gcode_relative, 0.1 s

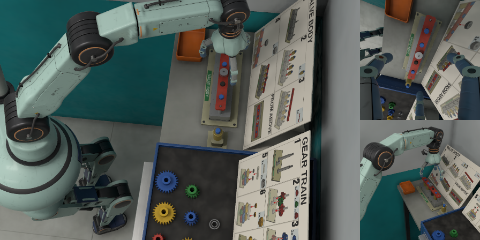R 546 -93 191, 0 0 -100, 74 -67 0, 124, tips 0 -70 147, 60 35 147, -61 35 147. Base. Camera 170 -748 1458, 13 39 -91, 92 -40 -4

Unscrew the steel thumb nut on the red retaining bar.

G91 G1 X-0.4 Y0.4 Z-2.7 A0.0 B0.0 C-4.2 S108.1
M100 (thumb) 0.0 1.3 0.4
M100 (index) -3.6 -1.8 0.4
M100 (middle) 3.6 -1.8 0.4
